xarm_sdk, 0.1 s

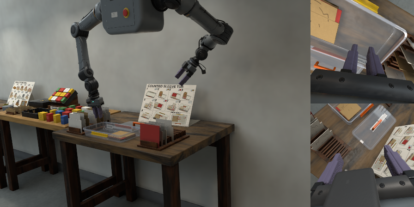R 389 71 1141, -39 56 -74, 53 79 32, 94. L 30 461 935, 16 2 -99, -37 93 -4, 22. Base. Camera -1108 -1337 1398, 66 73 -19, 73 -68 -6
right.set_servo_cartesian([389.4, 71.3, 1141.4, 156.5, -36.7, 160.7])
right.set_gripper_position(850)
left.set_servo_cartesian([29.7, 461.0, 934.6, -177.6, 8.7, -158.1])
left.set_gripper_position(203)
base.move(0.0, 0.0, 0.0)

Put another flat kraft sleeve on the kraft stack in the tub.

right.set_servo_cartesian([389.4, 71.1, 1141.4, 156.5, -36.7, 160.7])
left.set_servo_cartesian([31.4, 510.4, 952.6, -180.5, 5.9, -182.0])
